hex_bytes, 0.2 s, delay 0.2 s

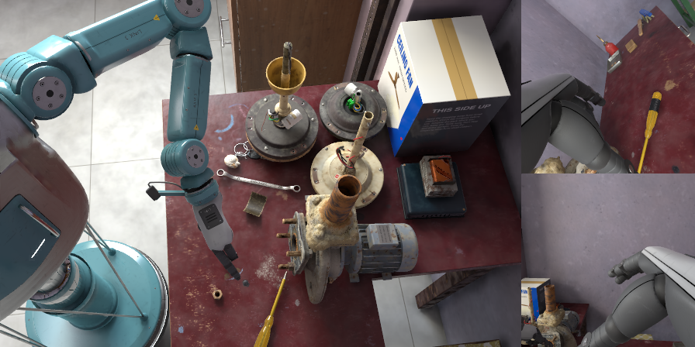R -271 701 -6, 40 60 69, 90 -40 -17, 96, tips 15 -12 123, 21 106 124, 4 106 125. L -71 1030 295, 19 97 -16, -43 23 88, 72, tips 15 12 123, 15 -105 124, 6 -43 74. Camera 1256, 0 91 41, 100 0 0

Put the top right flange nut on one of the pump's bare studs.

8008008008008008000008008008008008008008008008009688038868847E19D0419800800800800800800800800800
